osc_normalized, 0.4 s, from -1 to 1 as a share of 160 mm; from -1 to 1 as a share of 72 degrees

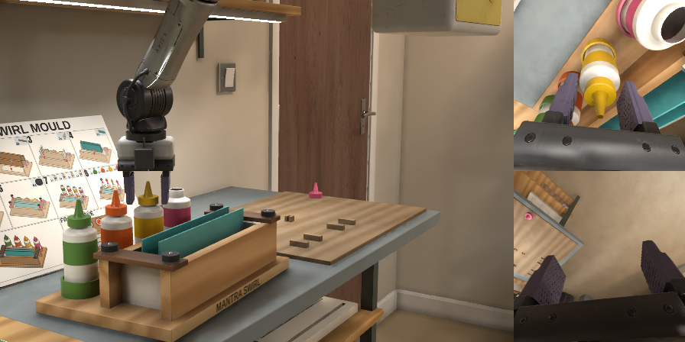R 250 -500 536, 0 0 -100, -49 -87 0, 94. L 265 620 147, 4 -4 -100, -76 -65 0, 50. Base. Camera -618 1446 388, 60 -78 -16, -79 -61 0

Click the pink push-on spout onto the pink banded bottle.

[0.000, 0.000, 0.000, 0.000, 0.000, 0.000, -1.00, -0.005, 0.001, 0.193, 0.000, 0.000, 0.000, -0.06, 0.000, 0.000, 0.000]
